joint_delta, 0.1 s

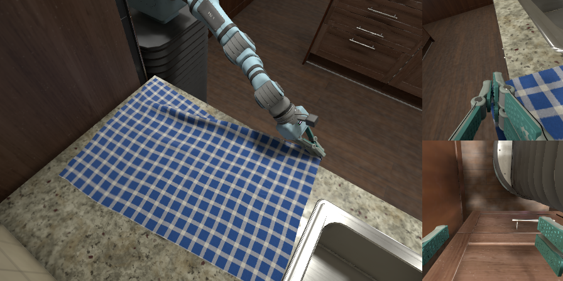R joints -16 13 125 13 -108 8, 222 -252 648, 0 0 -100, 0 100 0, 120. L joints 40 67 42 2 -68 -140, 271 848 936, -9 81 -58, 97 -6 -23, 1. Torso joints 242. Camera 747 768 1527, -46 -28 -85, -57 82 3

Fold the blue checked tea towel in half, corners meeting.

L494500502493506508499
